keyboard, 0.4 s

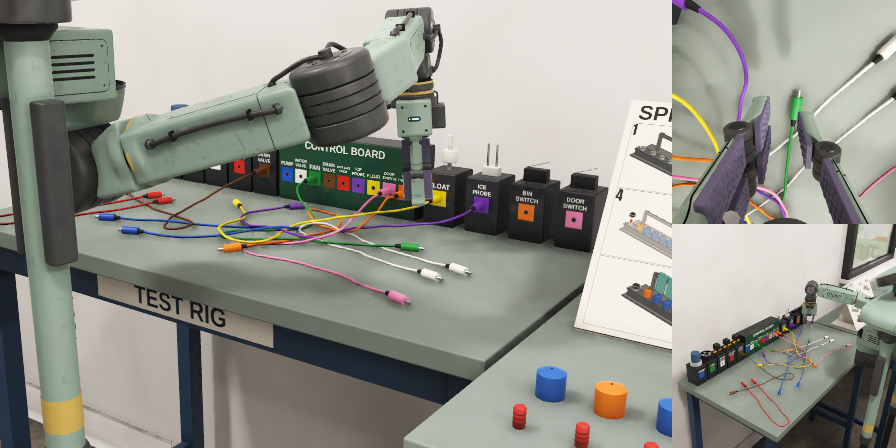R 132 301 1298, 8 100 0, -9 0 -100, 22. Base. Camera 394, 0 26 96, 100 -1 0

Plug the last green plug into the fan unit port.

> a2 f19 s9 e7
